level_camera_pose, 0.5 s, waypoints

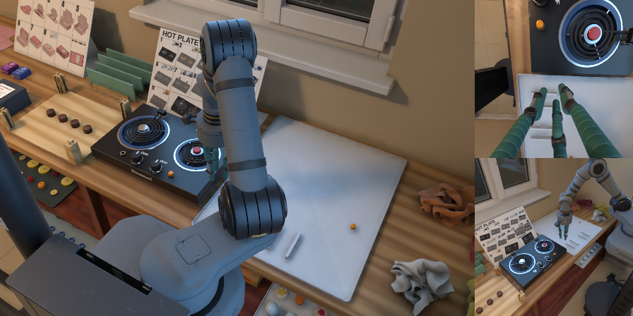R -50 861 816, 0 100 0, -26 0 97, 30. Base. Camera 982, 0 70 71, 100 -1 0
R488715454500600500474500597030 B500500500

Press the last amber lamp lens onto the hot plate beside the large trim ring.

R534720441500600500474500597030
